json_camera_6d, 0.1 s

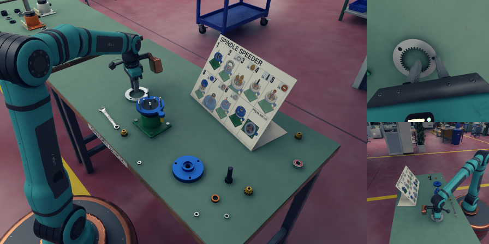R -227 -161 1337, 0 75 67, -49 -58 65, 35. Camera 789, -1 -75 -66
{"arm": {"position": [-0.227, -0.161, 1.337], "rotation": [-0.872, 0.329, -0.363, -0.490, -0.578, 0.653], "gripper": 0.035}}

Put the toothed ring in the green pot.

{"arm": {"position": [-0.234, -0.146, 1.356], "rotation": [-0.872, 0.325, -0.365, -0.489, -0.570, 0.661], "gripper": 0.035}}
